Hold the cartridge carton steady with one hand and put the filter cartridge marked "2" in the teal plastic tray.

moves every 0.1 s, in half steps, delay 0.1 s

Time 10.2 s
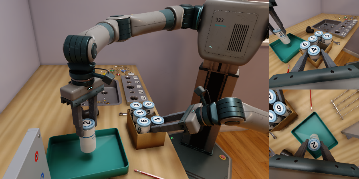C528 R471607367501600500448500415051e491538451 L532615390430557543552501585060e657602386

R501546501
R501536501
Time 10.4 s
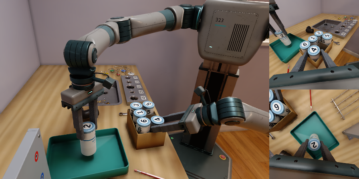C528 R471611367501600500448500415051e491540450 L532615390430557543552501585060e657602386

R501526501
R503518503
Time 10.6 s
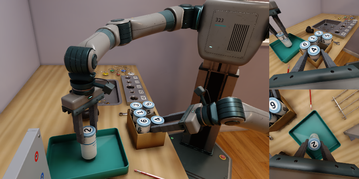C528 R471614367501600500448500414051e492542450 L532615390430557543552501585060e657602386

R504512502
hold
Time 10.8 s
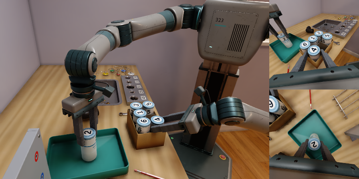C528 R470616367501600500448500415051e492542450 L532615390430557543552501585060e657602386

hold
R504502502500500500527
